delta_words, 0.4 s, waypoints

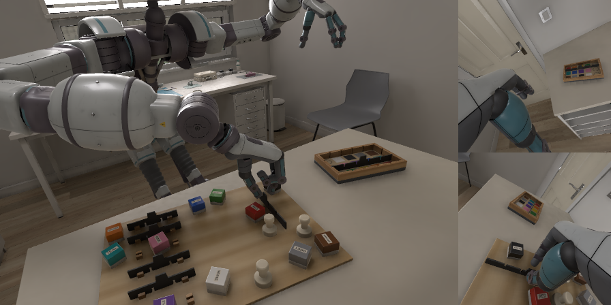R 49 371 528, 7 100 2, 98 -7 17, 3, tips 21 41 153, 24 75 156, 9 54 92. L 332 102 1063, 0 100 0, -70 0 71, 119, tips 22 14 152, 30 -130 154, 6 -130 154. Camera 425, -4 44 89, 100 10 0

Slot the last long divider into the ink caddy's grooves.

R left 1 down 14 away 1 tipaway 0 close 2t500509500i501490500m500500499 L up 1
